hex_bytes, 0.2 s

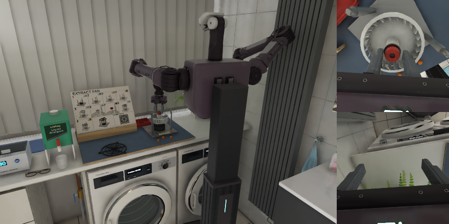R 472 424 1514, 0 100 0, -93 0 -37, 110. L -69 570 1564, 0 100 0, 96 0 -27, 37. Base. Camera 739, 0 34 94, 100 0 0

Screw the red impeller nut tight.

8008008008008008000008008008087FF7F52A3AA4800800800
